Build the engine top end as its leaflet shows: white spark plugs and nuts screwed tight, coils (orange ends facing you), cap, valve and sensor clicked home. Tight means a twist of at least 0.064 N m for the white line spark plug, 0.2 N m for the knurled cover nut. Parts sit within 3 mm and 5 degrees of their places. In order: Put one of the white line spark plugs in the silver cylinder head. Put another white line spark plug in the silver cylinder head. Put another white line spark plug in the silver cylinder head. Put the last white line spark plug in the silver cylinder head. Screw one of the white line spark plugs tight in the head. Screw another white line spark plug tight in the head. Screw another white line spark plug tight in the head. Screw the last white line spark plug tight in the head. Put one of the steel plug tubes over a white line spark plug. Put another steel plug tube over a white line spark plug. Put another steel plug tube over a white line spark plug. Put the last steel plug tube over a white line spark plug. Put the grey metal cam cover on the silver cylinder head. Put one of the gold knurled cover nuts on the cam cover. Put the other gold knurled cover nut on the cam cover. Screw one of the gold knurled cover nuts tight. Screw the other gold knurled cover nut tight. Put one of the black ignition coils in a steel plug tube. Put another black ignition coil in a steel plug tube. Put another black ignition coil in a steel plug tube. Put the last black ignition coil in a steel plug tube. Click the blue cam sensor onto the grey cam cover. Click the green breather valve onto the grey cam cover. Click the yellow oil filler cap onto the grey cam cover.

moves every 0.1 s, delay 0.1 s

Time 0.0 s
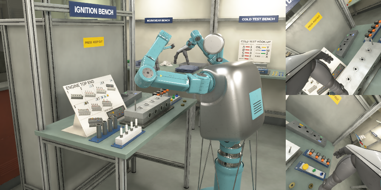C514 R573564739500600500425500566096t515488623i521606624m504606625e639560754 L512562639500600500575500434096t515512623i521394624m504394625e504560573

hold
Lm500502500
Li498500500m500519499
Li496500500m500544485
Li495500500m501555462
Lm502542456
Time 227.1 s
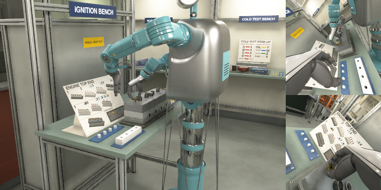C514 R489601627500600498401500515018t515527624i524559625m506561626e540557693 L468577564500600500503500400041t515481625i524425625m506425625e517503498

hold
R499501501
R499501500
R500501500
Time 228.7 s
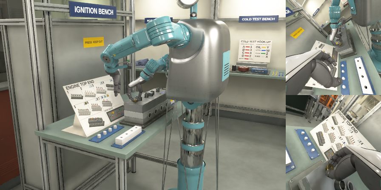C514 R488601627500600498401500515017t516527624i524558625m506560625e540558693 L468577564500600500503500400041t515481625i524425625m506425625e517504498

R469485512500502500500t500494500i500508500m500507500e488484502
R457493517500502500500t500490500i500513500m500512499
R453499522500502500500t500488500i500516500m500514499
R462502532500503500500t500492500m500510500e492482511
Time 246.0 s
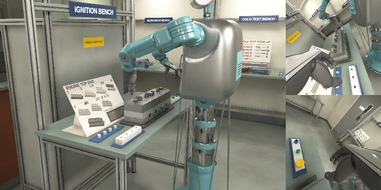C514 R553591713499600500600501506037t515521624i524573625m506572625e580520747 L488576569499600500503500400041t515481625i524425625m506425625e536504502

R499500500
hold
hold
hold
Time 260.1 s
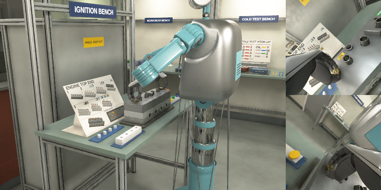C514 R534604709500600501579500439020t515527624i524561625m507561626e573529741 L489604628500600499575499434019t516471625i523436625m506438625e502549539

R500501500499548501500t501510498i499495499m499493498 L501501500501548499500e488468493
R500501500500544501500t501511498 L501501500501544499500i499505499e482466504
R500501501500540500500 L501500500501540499500e480468512
R500501501500537500500 L500500500500538499500
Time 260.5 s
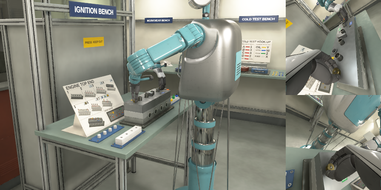C514 R534604708500600500520500402019t515526624i524560625m507561626e588529749 L490604628500600499514499401019t514470625i524436625m506437625e497534535

R500501501500536501500t501511497 L500501500500537500500
R500501501500538501500 L500501500500538500500
R500502501500541500500e528490508 L501500500500541499500
R500502501500541500500 L501500500500542499500
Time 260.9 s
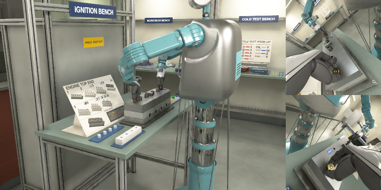C514 R534604708500600500465500406019t515527624i524561626m506561626e601528753 L489604627499600499460499408019t515470625i524436625m506437625e492530542

R501501501500537500500 L501501500500539499500
R501501500500534500500e517502501 L501501500500535500500
R501502500501533500500 L501500500500534500500
R502502500501534500500 L501501499499535500500
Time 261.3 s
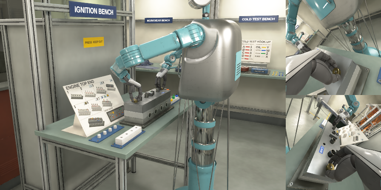C514 R533604708501600500420500439019t515527624i524560625m506561626e609525754 L489604627500600500417500445019t515470625i524436625m506437625e488533554

R501501500500536500500 L501501499499536500500e493499533
R501502500501540500500 L501501499499540501500
R501501500501546500500 L501501499500546501500
R501501500501551500500 L501501499500550500500e497495540
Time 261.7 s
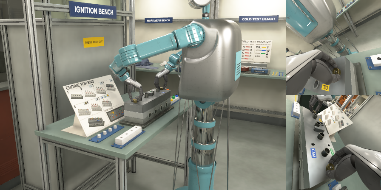C514 R533604709501600500401500488019t515527624i523560625m506561626e614533752 L489604628500600500400500496019t515470625i524436625m506437625e485533568

R501501500501553500500 L501501499499552500500
R501501500501553500500e468533480 L500501498499553501500e500492533
R501501500501553500500 L500501498499553501500
R501501499501545499500 L500501498499545501500
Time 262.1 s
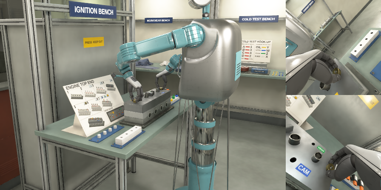C514 R533604709500600499420500560019t515527624i523560625m506561626e605546746 L489604628501600500424500565019t515471625i524436625m506437625e485530583

R501501499501525499500 L500501498499525501500
hold
hold
R501501499500498499500t502509498 L500501498500498500500t500489497i500504499m500503499
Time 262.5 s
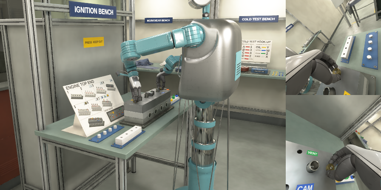C514 R533604709499600500451500587019t515527624i523560625m506561626e597554739 L490604628500600500457500590019t515471625i524436625m506437625e485529588

R501501499500493499500t501504499i500498499m500497499 L500501498500493500500t500496499i500502500m500501500
R501501499500476500500t500499500i500501500m500501500e514484515 L500501498500476501500t500501500i500499500m500499500e499502491
R501501498500458500500i500501500 L500501498500458501500m500499500
R501501498500449500500t499498500i500502500m500502500 L500501499500449501500t501501500i500497500m500498500
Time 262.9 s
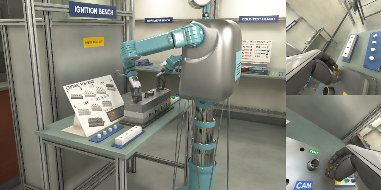C514 R533604709500600500438500579020t516526624i524561625m506562626e600551742 L490604627500600500444500583021t514472625i524437625m506437625e485529587

R501500499500447500500t499498500i500502500m500502500 L500501498500447500500t502501500i500497500m500497500e499504468
R501499499500447500500t500496500i500504500m500505500 L500501499500447500500t501503500i500495500m500496500
R501499499499448500500t500498500i500506500m500507499 L500501500500448501500i500498500
R500499500499454500500t500501500m500505499 L500501500500453501500
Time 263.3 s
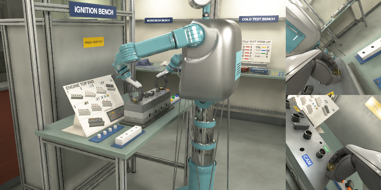C514 R533604709501600501401500514026t515524624i524564626m506565626e612538751 L490604627500600499403500522027t515475625i524433625m506434625e485531574

R499499500499461500500i500502500m500502499e494473508 L499500500501459500500e504498463
R500499500499464500500 L499500500501463500500t500500499
R500499501499466500500m500499500 L500500500501466500500t500499499i500499500m500499500
R499500502500468500500 L500500500501467500500
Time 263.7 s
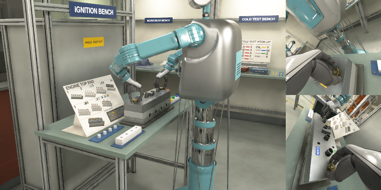C514 R534604708501600500411501455030t515524624i524569626m506570625e611527754 L490604627500600499408500461030t515476625i524432625m506432625e486531559

R499500501500468500500 L500500500500468500500
R499500500500464500500e485508497 L500500500500464500500
R500499499499458500500 L500500500500459500500e509490471
R501499499499457500500 L500500499500458500500
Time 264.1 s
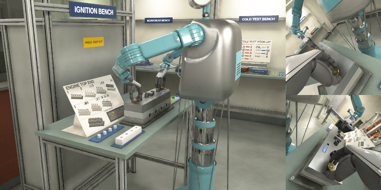C514 R534604709500600501443501418029t515524624i524569626m506569625e604525754 L490604628500600499438499421030t515476624i524431625m506431625e490531547

R500499499499460500500 L500499500501461500500
R500501499500463500500 L501500500501464500500e512507482
R500500500500463500500 L502500501500463500500e516521483
R500499501500460500500 L500500501500460500500e520531486
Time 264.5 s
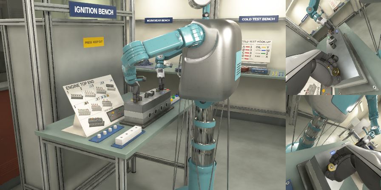C514 R534604708500600500499500400029t515524624i524569626m506569625e593529750 L490604627500600499491499400030t515475624i524431625m506431625e494529538

R500500501501458500500 L499500500500457501500
R500500500501454500500 L498500499500453501500e516532501
R500501501501450500500 L498500501501449501500
R499500501501448500500e466496479 L498500500500448501500
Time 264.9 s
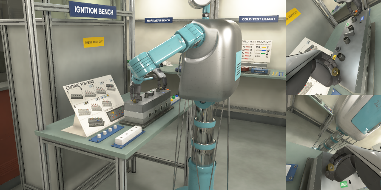C514 R534604708500600499557500418029t515524624i524569626m506569625e579530744 L490604627501600499551499414030t515475624i524431625m506431625e501542535

R500500501501448500500e469492480 L498500500500447501500
R500500501501448500500 L499500500499447501500e504535543
R500500501501453500500 L500501500499452501500
R499501501501472500500 L500501500499471501500
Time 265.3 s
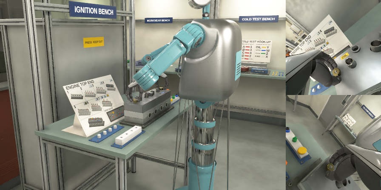C514 R534604709500600499598500481029t515524624i524569626m506569625e567528736 L489604628501600501597500474030t515475624i524431625m506431625e504557547

R499500500501490500500
L501500500
R500500500
Rt500503500i500496500m500496500 Lt500497500i500503500m500503500
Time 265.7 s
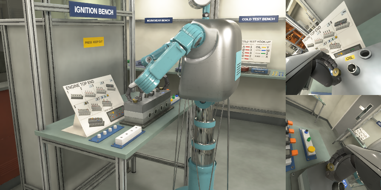C514 R534604709500600500600500506029t515524624i524569626m506569625e564527734 L489604628499600500600501499030t515476624i524431625m506431625e506562554

Rt500505500i500494500m500495500 Lt500496500i500505500m500505500
Ri500494500m500495500 Lt500496500m500505500
Rt500499500i500494500m500495500 Lt500501500i500505500m500505500
Rt500499500i500494500m500495500 Li500505500m500505500
